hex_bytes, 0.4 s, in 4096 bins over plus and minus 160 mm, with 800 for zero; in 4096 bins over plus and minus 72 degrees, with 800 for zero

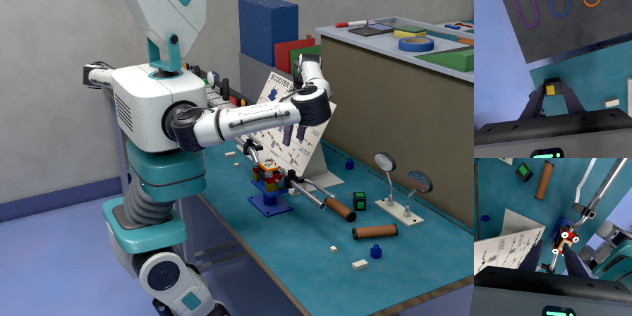R 145 690 1649, -16 97 19, -76 0 -65, 51. L -266 880 2104, 0 100 1, 96 0 30, 45. Base. Camera 930, -2 41 91, 100 5 0

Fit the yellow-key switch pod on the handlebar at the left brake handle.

80080080080080080099580180065C800800800B99800800800
